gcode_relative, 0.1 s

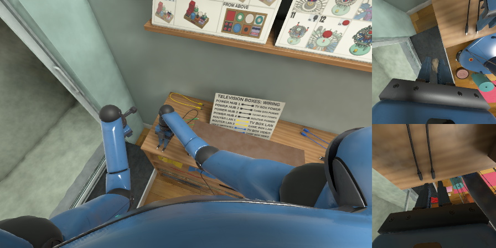R 478 57 65, -32 22 -92, -57 -82 0, 21. L 518 225 183, 19 4 -98, -84 -52 -18, 21. Base. Camera 98 -12 873, 52 -9 -85, -17 -99 0

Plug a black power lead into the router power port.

T1 G91 G1 X-0.5 Y-0.4 Z-5.7 A0.0 B0.0 C-0.5 S20.9
